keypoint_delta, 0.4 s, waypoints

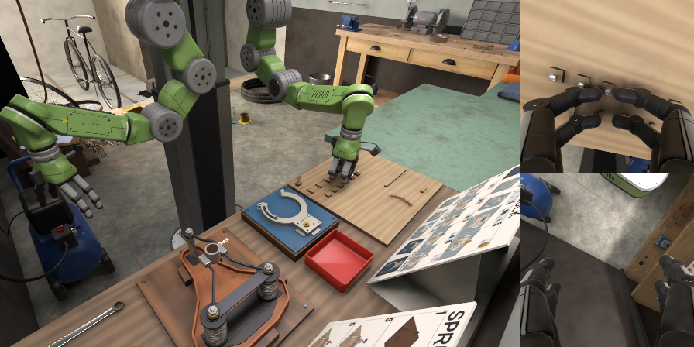R -502 520 584, 0 100 0, 96 0 -28, 126, tips 18 -74 147, 18 74 147, -18 74 147, -18 -74 147. L 264 540 742, 0 100 0, -53 0 -85, 13, tips 19 15 131, 18 -14 131, -18 -15 131, -18 14 130. Base. Camera 1365, 1 58 82, 100 -1 0

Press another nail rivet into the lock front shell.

R500500500 L500501500505499509494499491t500495500i500505500m500505500r500495500 B500500500
